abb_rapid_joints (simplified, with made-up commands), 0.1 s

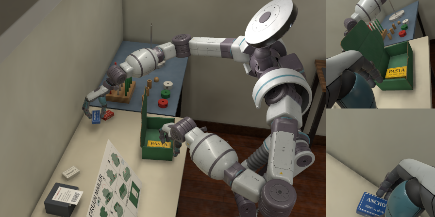R joints 94 41 -79 80 60 -46 47, 913 -172 890, 2 25 -97, 100 6 3, 42, tips 21 24 153, 30 86 155, 6 88 155. L joints 66 73 -44 131 90 -56 -16, 527 205 1003, 4 -9 -100, -42 90 -10, 71, tips 21 -12 153, 30 -103 155, 6 -103 155. Torso joints 467. Base. Camera 654 1572 2243, -5 -80 -60, -100 4 3
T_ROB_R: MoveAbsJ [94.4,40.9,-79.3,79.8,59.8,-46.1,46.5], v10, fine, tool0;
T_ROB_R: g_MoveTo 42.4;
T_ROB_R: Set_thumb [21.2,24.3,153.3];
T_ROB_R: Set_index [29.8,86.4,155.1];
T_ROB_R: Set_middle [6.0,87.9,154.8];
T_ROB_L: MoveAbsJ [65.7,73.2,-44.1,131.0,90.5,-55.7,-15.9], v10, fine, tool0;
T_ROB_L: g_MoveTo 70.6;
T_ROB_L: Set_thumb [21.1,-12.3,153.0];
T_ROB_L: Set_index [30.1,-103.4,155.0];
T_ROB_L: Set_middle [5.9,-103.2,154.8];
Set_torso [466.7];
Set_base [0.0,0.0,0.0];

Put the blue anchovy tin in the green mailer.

T_ROB_R: MoveAbsJ [94.3,42.2,-79.1,81.3,59.9,-46.3,46.7], v60, fine, tool0;
T_ROB_R: g_MoveTo 27.8;
T_ROB_R: Set_thumb [22.2,36.5,151.2];
T_ROB_R: Set_index [29.6,78.0,153.5];
T_ROB_R: Set_middle [6.1,83.5,153.6];
T_ROB_L: MoveAbsJ [65.7,73.2,-44.1,131.1,90.4,-55.7,-15.9], v10, fine, tool0;
T_ROB_L: g_MoveTo 71.2;
T_ROB_L: Set_thumb [21.2,-11.7,153.0];
T_ROB_L: Set_index [30.1,-103.6,155.0];
T_ROB_L: Set_middle [5.9,-103.4,154.9];
Set_base [0.2,0.1,0.0];
